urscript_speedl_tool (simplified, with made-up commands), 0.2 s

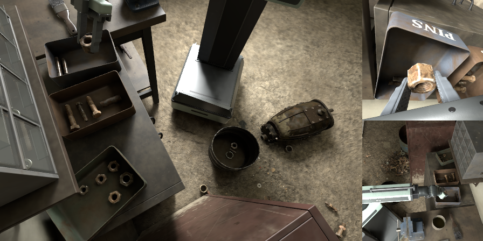R -275 503 450, -33 82 -47, 82 0 -57, 47. Camera 1490, 6 93 35, 100 -6 0

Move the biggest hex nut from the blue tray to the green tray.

speedl(in_tool([-0.004, 0.000, -0.013, 0.00, 0.08, 0.00]), a=5)
rq_move(175)
